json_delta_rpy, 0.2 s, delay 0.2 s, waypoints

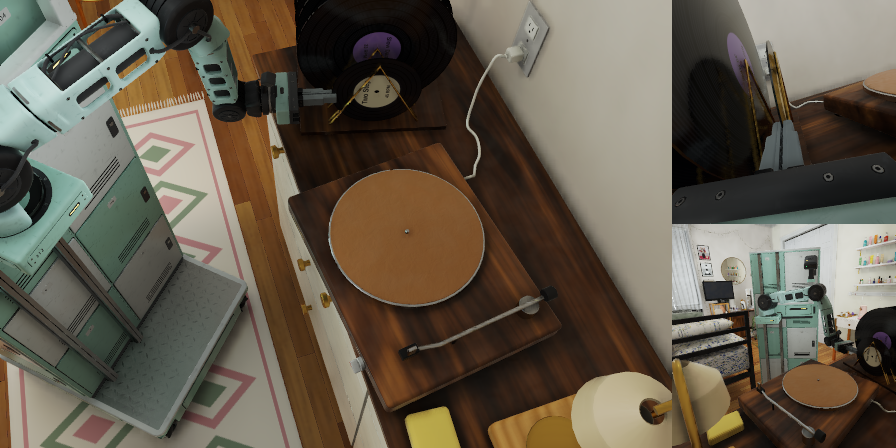R 550 440 104, 88 47 0, 47 -88 0, 1. Camera 900 -367 1090, -18 46 -87, 91 41 2

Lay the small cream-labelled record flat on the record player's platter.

{"arm": {"position": {"x": -12.5, "y": -7.2, "z": 13.5}, "rotation": {"roll": 0.1, "pitch": -0.1, "yaw": 0.0}, "grip": 0.00}}
